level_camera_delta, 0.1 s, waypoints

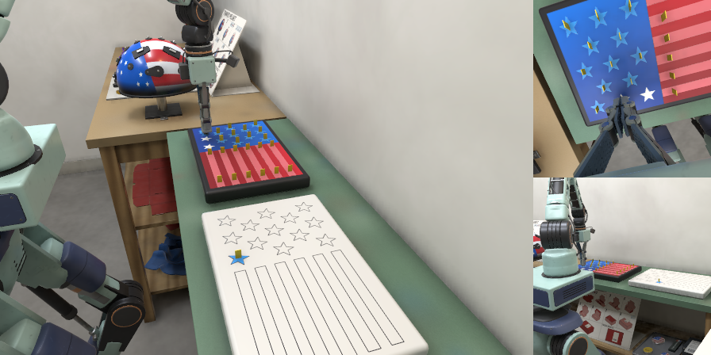R -164 371 924, 0 100 0, 28 0 -96, 0. Base. Camera 442, -1 50 87, 100 1 0

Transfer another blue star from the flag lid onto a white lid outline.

R516467436500501500500 B500500500
